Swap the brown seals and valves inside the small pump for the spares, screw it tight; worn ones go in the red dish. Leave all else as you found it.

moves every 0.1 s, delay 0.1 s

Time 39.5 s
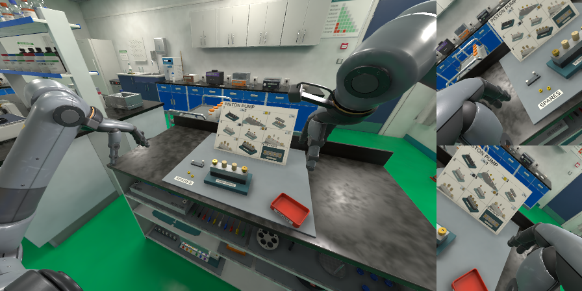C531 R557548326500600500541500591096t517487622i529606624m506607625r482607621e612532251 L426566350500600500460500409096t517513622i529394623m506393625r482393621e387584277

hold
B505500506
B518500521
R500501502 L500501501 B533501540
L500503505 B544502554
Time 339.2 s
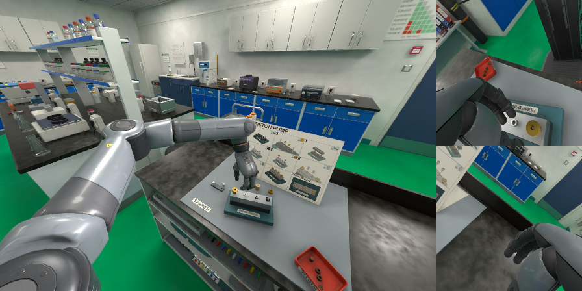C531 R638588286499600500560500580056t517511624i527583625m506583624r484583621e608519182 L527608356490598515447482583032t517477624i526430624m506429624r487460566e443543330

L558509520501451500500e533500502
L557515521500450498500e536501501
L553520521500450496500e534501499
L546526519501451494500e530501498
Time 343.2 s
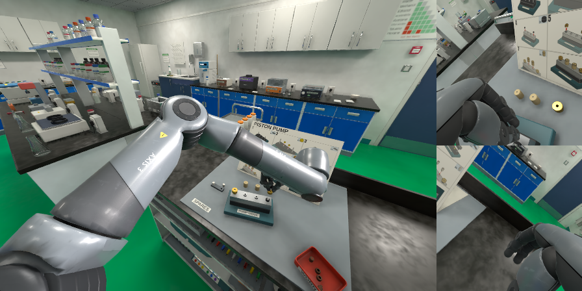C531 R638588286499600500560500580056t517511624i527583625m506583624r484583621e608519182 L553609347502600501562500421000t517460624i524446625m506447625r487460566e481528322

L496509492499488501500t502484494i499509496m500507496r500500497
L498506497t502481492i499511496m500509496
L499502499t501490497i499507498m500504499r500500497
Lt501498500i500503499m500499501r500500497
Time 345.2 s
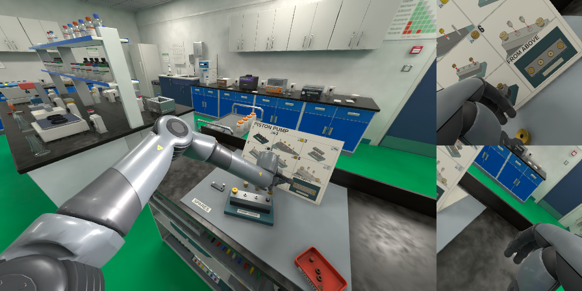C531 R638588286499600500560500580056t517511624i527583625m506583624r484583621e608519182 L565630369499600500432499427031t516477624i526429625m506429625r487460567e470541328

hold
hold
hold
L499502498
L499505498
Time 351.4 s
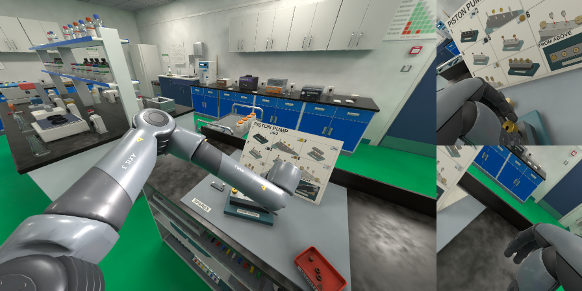C531 R638588286499600501560500580056t517511624i527583625m506583624r484583621e608519182 L552615344500600500477500403014t517468623i525439624m506436624r487458557e459537330

L499502500500557499500e464495497
L498500501500555499500e481484494
L499499501500543499500
L500498501500531499500e507478494
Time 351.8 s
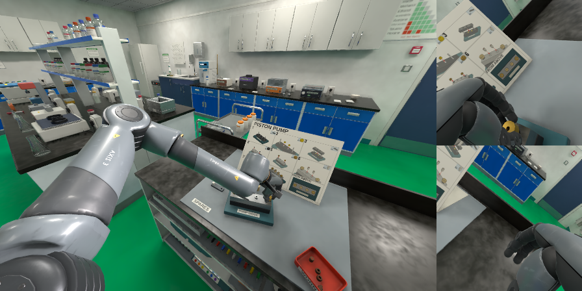C531 R639588286499600500560500580056t517511624i527583625m506583624r484583621e608519182 L551617343499600500412499452014t518468624i525439624m506437624r487458557e446533328

L501498502500525499500
L501498502501523499500e507495499
L500499502501525499500e495520506
L500500502500529500500e488543511
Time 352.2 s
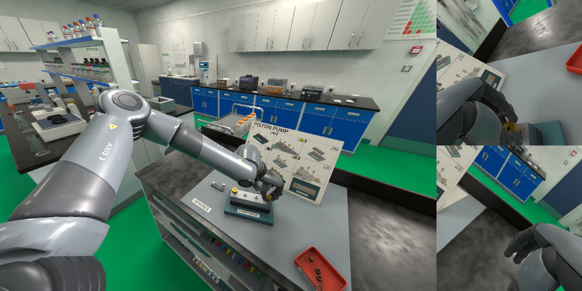C531 R638588286499600500560500580056t517511624i527583625m506583624r484583621e607519182 L550617343499600500400499492014t518469624i525439624m506438624r487458557e448527327

L500501501500531500500e492553511
L499501501500533500500t499481493r500499500e501552508
L499502501500541501500
L498502500500550501500
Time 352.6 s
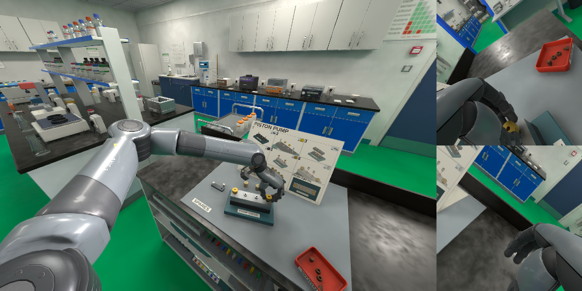C531 R639588286499600500560500580056t517511624i527583625m506583624r484583621e608519182 L551617343500600501405500530014t518469624i525439624m506438624r487458557e446546330

L498501500499547500500
L499501499499536500500
L499501499500521500500
L499501498500508501500
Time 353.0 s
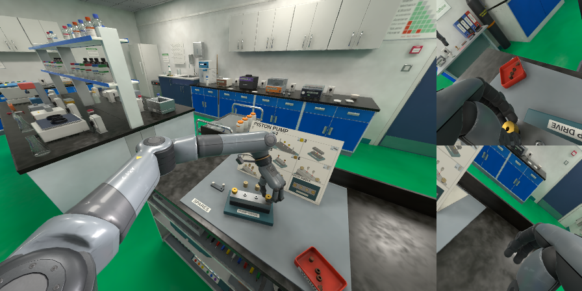C531 R638588286499600500560500580056t517511624i527583625m506583624r484583621e607519181 L550617343500600500448500585014t516469623i525440624m506437624r486457557e459556331

hold
L500501499500501500500t501481494i500505499
hold
hold
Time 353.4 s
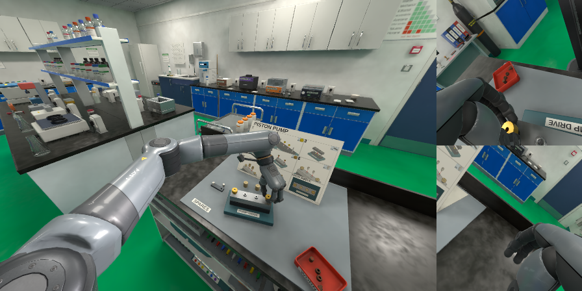C531 R638588286499600500560500580056t517511624i527583625m506583624r484583621e607519182 L550617344500600500454500589014t516469623i525440624m506437624r486457557e462557331

L501499499t501483495i500504499m500507498
L501497499t500493498i500502499m500503499
Lt500501500i500499500m500500499
L501498500i500499500m500499500
L501498500t500501500i500498500m500498500
Lt500501500i500498500m500498500
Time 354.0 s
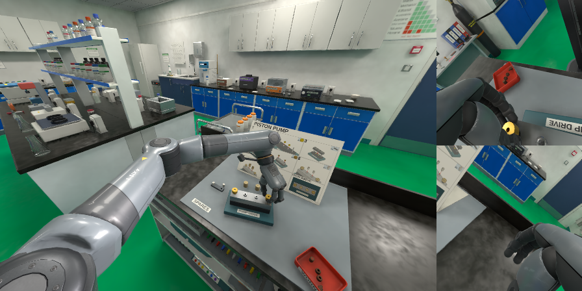C531 R638588286499600500560500580056t517511624i527583625m506583624r484583621e607519181 L550616343500600500455500589017t516471624i525439624m506436624r486457557e462556330

Lt500504500i500495500m500496500
L500500500500495501500t500505499i501494500r500502504e495494501
L501500499502481502500t501503499r500503506
L502499500503467503500t501501500r500502507
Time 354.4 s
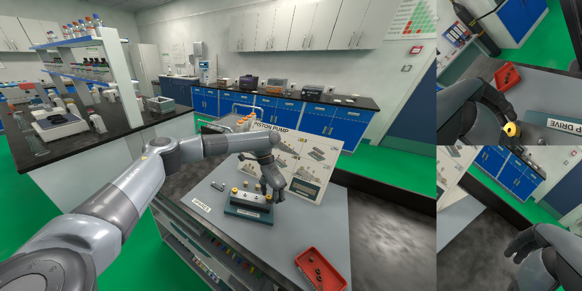C531 R638588286499600500560500580056t517511624i527583625m506583624r484583621e607519181 L550616343500600500454500589023t516474624i525435624m506433624r486457557e462555331

L501498500503456503500r500501505
L502497500503451503500r500500504e470472498
L502496500502454502500e481463496
L503497501501458502500i500499500e491466495
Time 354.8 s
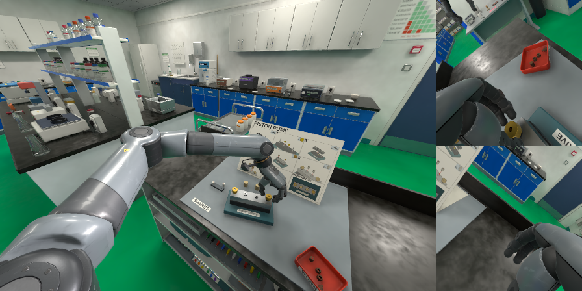C531 R639588286499600500560500580056t517511624i527583625m506583624r484583621e608519181 L551615343493600503411492544028t517476624i525432624m506432624r487460565e450547331

L502499501500459502500i500499501
L501500501499460500500e496487497
L500501500499460500500e492509501
L498502500500455500500e495525504
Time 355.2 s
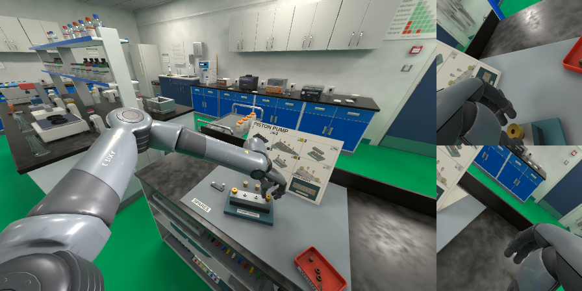C531 R638588286499600500560500580056t517511624i527583625m506583624r484583621e607519182 L551615344489599498402489483028t517476624i526431625m506432624r487460566e447536329

L498502502500449500500
L500501502500447500500
L500501502500447500500
L499501502500446500500e531504501
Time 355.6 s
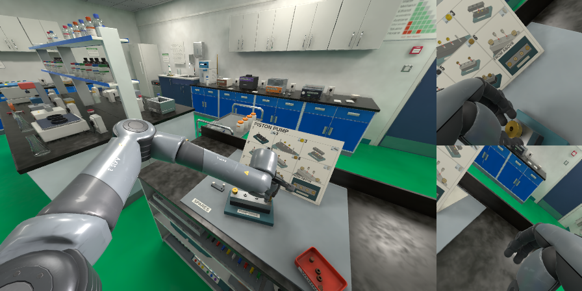C531 R639588286500600500560500580056t517511624i527583625m506583624r484583621e608519182 L551616344493599491439489422028t517476624i526431625m506432624r487460566e449544330

L498501502500446501500
L497502501500446501500e540503497
L498503500500446501500t500497500i500504500m500502501e538502495
L498503500500446501500t500495500i499506500m500504501
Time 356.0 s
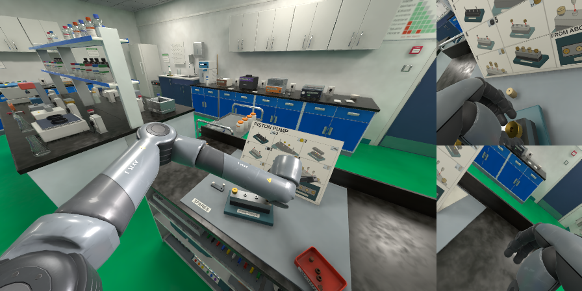C531 R638588286499600500560500580056t517511624i527583625m506583624r484583621e607519182 L551616345502599489514489402028t517476624i526431625m506432624r487460566e462546330

L498502499500447501500t500499500i499507500m500505500e533510493
Re500500500 L498502499499456501500i499507500m500506500e528501492
L499501500499467500500i499507500m500506500e523489492
L499499500500482500500m500506500
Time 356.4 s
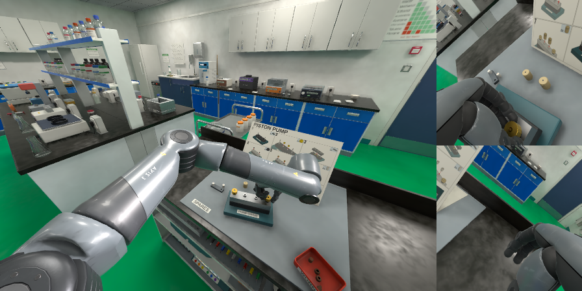C531 R638589286499600500560500580056t517511624i527583625m506583624r484583621e607520182 L550618345508599493574489433021t516474624i525437625m506436625r487460566e476549328

L500498499i500501499m500506500
Lt501495499i500505498m500502499
Lt501487497i499508497m500504497r500500498
Lt501481495i499511497m500506496r500500497
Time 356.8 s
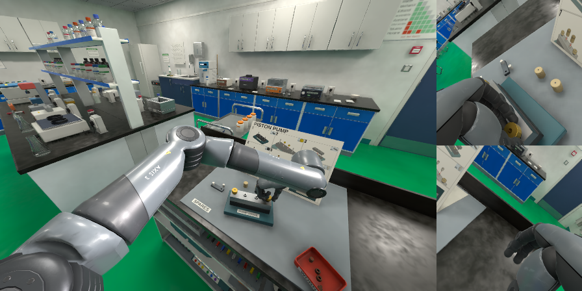C531 R638589286499600500560500580056t517511624i527583625m506583624r484583621e608519182 L550617345509599495587490452018t517476624i525441625m506442626r487460566e479546326

Lm500507497r500500497
L500500500500508500500m500507497r500500497
L501500500500522500500i499511496r500500497e491491502
L502500500500536500500r500500497
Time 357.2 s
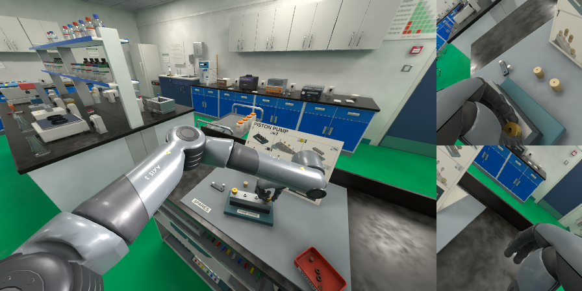C531 R638589286499600500560500580056t517511624i527583625m506583624r484583621e607519182 L550617345509599495585490447016t516474623i525441625m506442624r487460563e479546326

L503500500500547500500t502486497i499510497m500505498r500500497
L503499500500553500500t502485496m500506497
L502499499500555500500t502483496i499512496m500507497r500499497e464491506
L503500498500555499500t502481495i499513495m500508496
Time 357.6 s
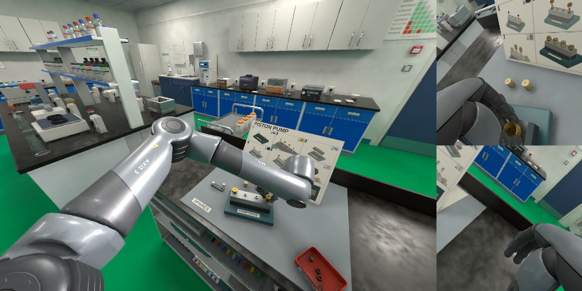C531 R638588286499600500560500580056t517511624i527583625m506583624r484583621e607519182 L551617345503600490534490407016t516474623i525441626m506442625r487460559e469541329

L503499497500555499500e464493502
L502499497500554500500r500499499
L502499497500555500500t503482495
L501498497499553499500e476495498
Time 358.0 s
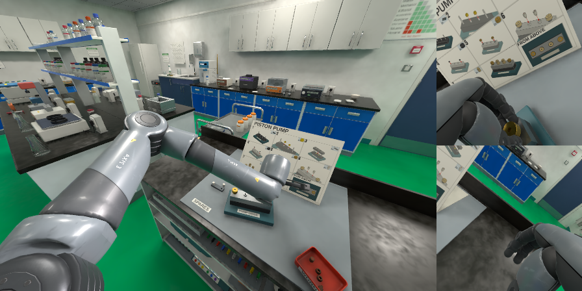C531 R638588286499600500560500580056t517511624i527583625m506583624r484583621e608519181 L552617344494599491455490411016t516473623i525441625m506441625r487458557e454539330

L501498497499548499500e487488497
L501497498500544499500
L500497498500541499500
L500497499500538500500
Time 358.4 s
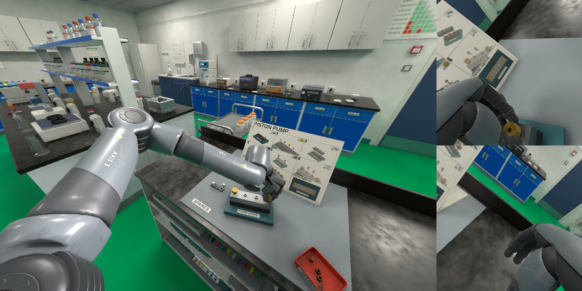C531 R638588286499600500560500580056t517511624i527583625m506583624r484583621e607519181 L551617343490599497407489466016t516473623i525441625m506441625r487458557e448536329

L500497499501537500500e507507502
L499497498501539500500
L499498498501541500500e513519504
L498498499500545501500
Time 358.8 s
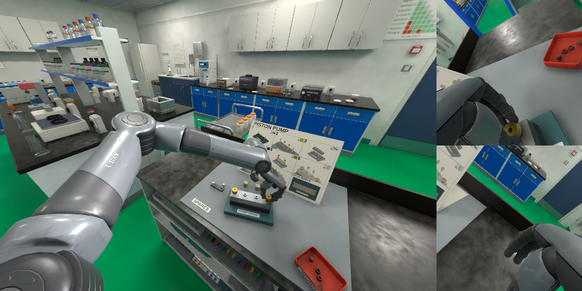C531 R638588286499600500560500580056t517511624i527583625m506583624r484583621e607519181 L551617343490599503403489523016t517473624i525441625m506442624r487458557e449540330

L497498499500551501500
L497499499501554501500e536519499
L497499499501555500500
L496498500501556500500e544508493
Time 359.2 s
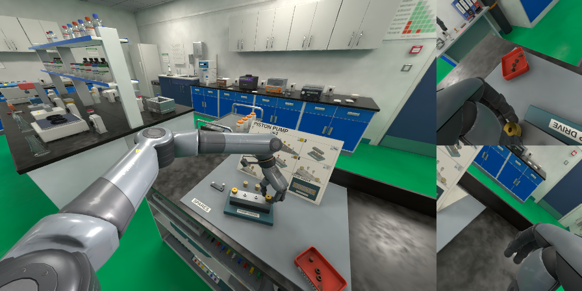C531 R638588286499600500560500580056t517511624i527583625m506583624r484583621e607519181 L551617343494599509444490582016t517473624i525441625m506442624r487458557e461550331

L497499500501555501500e544504489
L497499501501555501500
L497499501501555501500e535500488
L498499502502549500500t501491498i499507498m500504499
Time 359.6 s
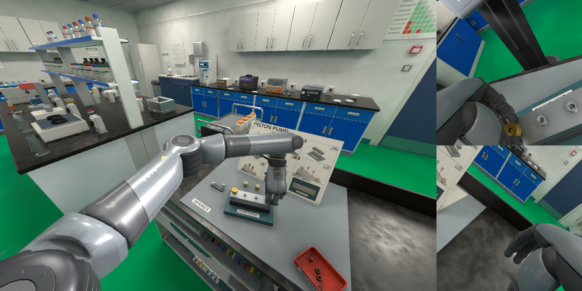C531 R638588286499600500560500580056t517511624i527583625m506583624r484583621e607519182 L550617344503600509524490597016t517473624i525441625m506442624r487458557e479553326

L499499502501539500500t500499500i500499500m500500501
L499499501501526500500t500501500m500499500
L500499501501511500500t500502500i500499500m500499499
Lt500502500i500499500m500498499
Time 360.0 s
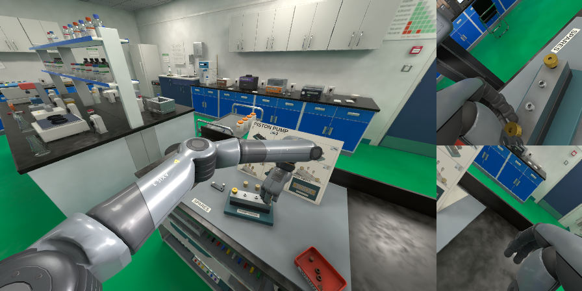C531 R638588286499600500560500580056t517511624i527583625m506583624r484583621e607519182 L550617344508599507573490567018t517474624i525439626m506441625r487458557e486553324

Lt500503500i500498500m500497500
Lt500504500i501491499m500491500r500501504
L500501500500498500500t500502500r500502506
L500500499500487500500t500499500i500495499m500495500r500502506
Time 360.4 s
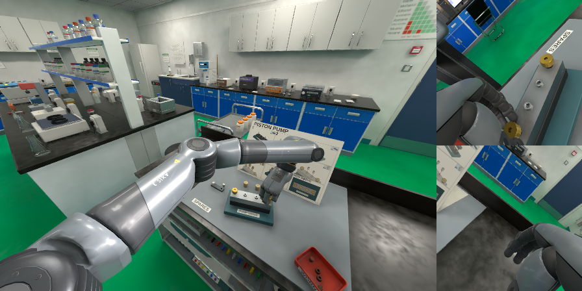C531 R638588286499600500560500580056t517511624i527583625m506583624r484583621e607519182 L550617344508599507575489565026t517478624i525435626m506436625r487458558e487553323

L500500498500473500500t500497500r500501506e493498504
L500499499500459500500i500501500r500500504
L500497500499450500500
L500496499499446500500e466497513
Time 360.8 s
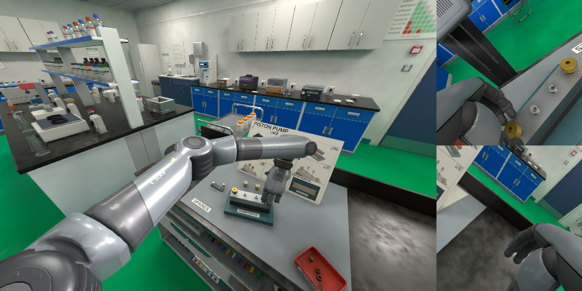C531 R638588286499600500560500580056t517511624i527583625m506583624r484583621e607519182 L550616344504599510545489589029t517476624i526430625m506431625r487460565e483552325

L500497499499445499500r500500501e458492513
L501498500499445499500
L502499500499445499500
L502499500500445499500e458484504
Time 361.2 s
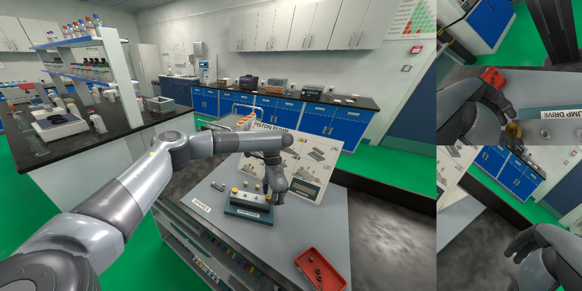C531 R638588286499600500560500580056t517511624i527583625m506583624r484583621e608519182 L550616344496599510466489593028t517476624i526431625m506431625r487460567e467550330

L502499501500446499500
L502499501499451499500e472475497
L502499500500455498500e483466494
L502499500500459499500
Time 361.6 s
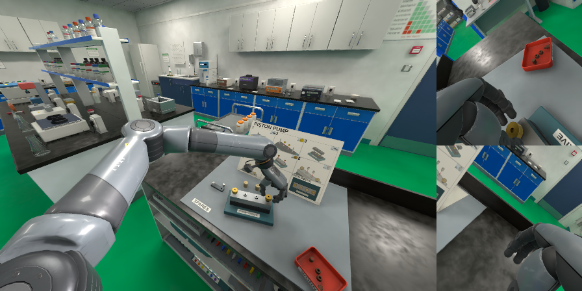C531 R638588286499600500560500580056t517511624i527583625m506583624r484583621e608519182 L551616343489599504409489541028t517476624i526431625m506431625r487460567e452542330

L502498500500462499500
L501499500500464499500
L500501500499464499500e498491497
L499502500499460500500e493515504
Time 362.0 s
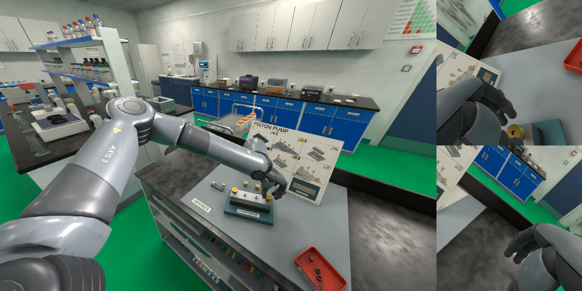C531 R638588286499600500560500580056t517511624i527583625m506583624r484583621e607519182 L551615343489599499402489483028t517476624i526431625m506431625r487460567e450529327

L499502501499455500500e496525507
L499501503500450500500
L499500502500448500500
L500500501500446500500e530501500
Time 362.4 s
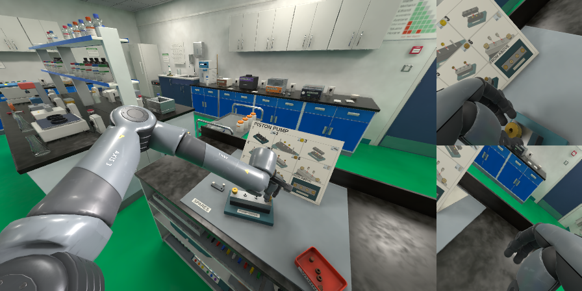C531 R639588286500600500560500580056t517511624i527583625m506583624r484583621e608519181 L551616344492599492433489426028t517476624i526431625m506431625r487460567e451536329

L499500501500445500500
L498501501500445501500
L498503501499444501500t500498500i500503500m500502500e538509496
L498504500499445500500t500494500i499506500m500505500
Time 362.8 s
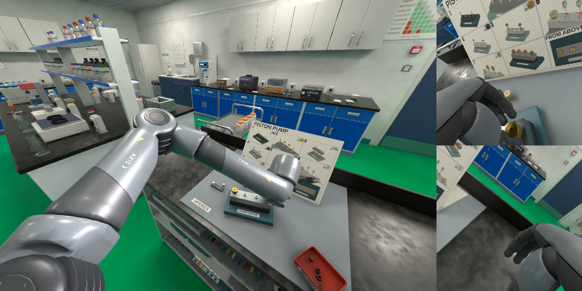C531 R638588286499600500560500580056t517511624i527583625m506583624r484583621e607519182 L551616345501599490509490401028t517476624i526431625m506431625r487460567e464537329

L498503499500445501500i499506500m500505500e536509492
L499502498499453501500t500500499i499506500m500505500
L499501499499465501500t501500500i499506500m500505500
L499501499499479500500t501501500i500502500m500505500
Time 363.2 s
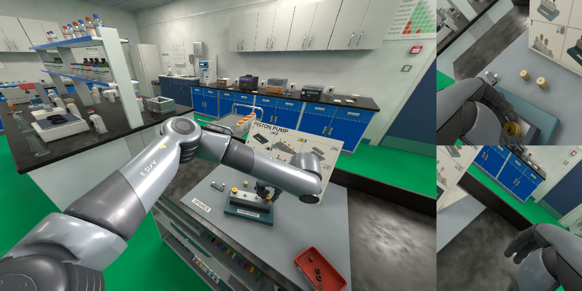C531 R638588286499600500560500580056t517511624i527583625m506583624r484583621e607519182 L550617345508599494576490436020t516473624i525437625m506436625r487460567e478542326

Lt501496499i500502499m500501499
L500500499500499500500t501489498i500505498m500503498r500500498
Lt501486496i499507497m500505497r500500497
L500499499500501500500r500500497
